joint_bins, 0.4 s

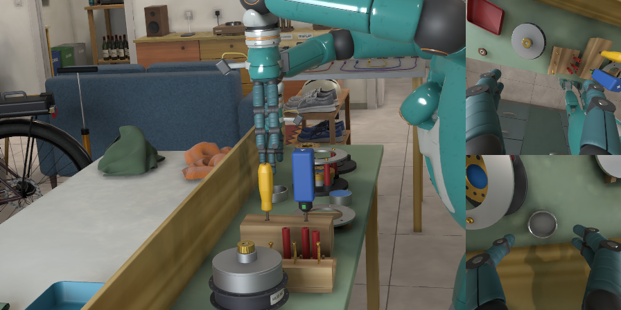R joints 81 55 -72 94 86 -84 -21, 493 -194 100, 0 -1 -100, 24 97 -1, 93, tips 0 -56 146, 12 55 147, -12 55 147. L joints 106 83 -81 82 -73 101 -67, 477 401 330, -1 0 -100, 0 -100 0, 126, tips 0 75 145, 12 -74 147, -12 -74 147. Torso joints 481. Base. Camera 424 1684 637, 9 -96 -26, -99 -7 -7

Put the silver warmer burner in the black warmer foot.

122 126 124 123 124 136 124 189 128 128 128 128 128 128 128 128 128 128 128 128 128 128 128 128 255 128 128 128 128 128 128 128 128 128 128 128 128 128
